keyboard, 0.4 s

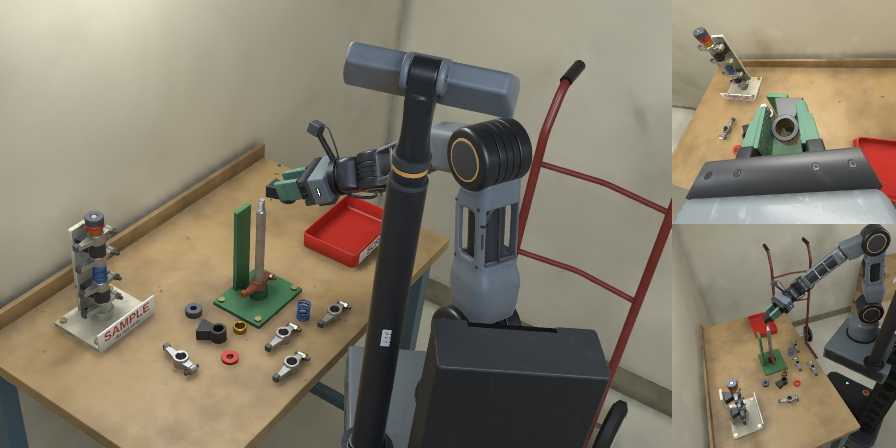R -19 926 1382, -86 43 28, 31 1 95, 31. Base. Camera 1202, 5 59 81, 100 -8 0

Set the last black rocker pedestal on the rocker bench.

> d46 f82 w14 q6 x30
